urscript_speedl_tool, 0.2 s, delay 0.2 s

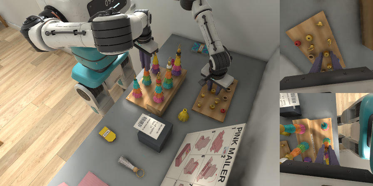R -24 633 619, 0 100 0, -67 0 74, 16. L 311 745 538, 19 97 18, -67 0 74, 33. Base. Camera 773, -7 81 59, 100 8 0

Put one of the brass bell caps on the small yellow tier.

speedl(in_tool([0.000, 0.000, 0.000, 0.00, 0.00, 0.00]), a=5) # right
rq_move(189) # right
speedl(in_tool([0.000, 0.000, 0.000, 0.00, 0.00, 0.00]), a=5) # left
rq_move(214) # left
set_base([0.000, 0.000, 0.00])
